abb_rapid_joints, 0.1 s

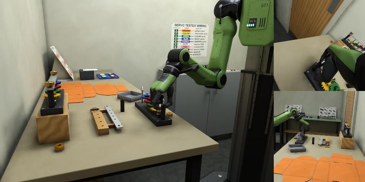R joints 12 -5 108 -82 -6, 537 -116 58, 2 2 -100, 99 10 3, 14, tips 17 26 106, 17 68 108, 7 44 70, -10 41 62. Torso joints 715. Base. Camera 1042 402 312, -58 -78 -24, -80 59 0
MoveAbsJ [12.1,-4.9,108.1,-82.0,-6.2], vmax, fine, tool0;
g_MoveTo 14.5;
Set_thumb [17.5,26.1,106.4];
Set_index [17.1,67.6,108.2];
Set_middle [6.6,43.6,69.7];
Set_ring [-10.0,41.0,62.0];
Set_torso [715.1];
Set_base [0.0,0.0,0.0];

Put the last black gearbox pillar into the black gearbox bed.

MoveAbsJ [12.1,-5.0,108.1,-82.0,-6.2], vmax, fine, tool0;
Set_thumb [17.4,26.4,106.5];
Set_index [17.0,68.0,108.1];
Set_middle [6.6,43.9,72.9];
Set_ring [-10.0,40.0,65.2];
